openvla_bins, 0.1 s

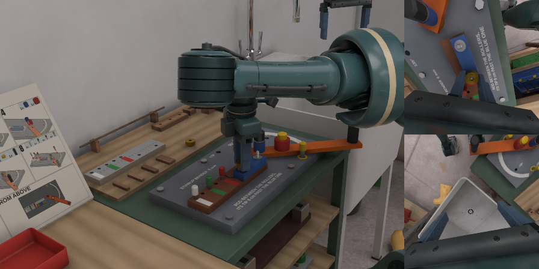R 389 -281 1306, 5 90 42, -97 15 -21, 110. L 92 64 1097, 4 90 43, 33 39 -86, 27. Base. Camera 581, -5 -90 -42

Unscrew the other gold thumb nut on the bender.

128 128 128 128 128 128 255 128 128 128 127 120 124 0 128 128 128
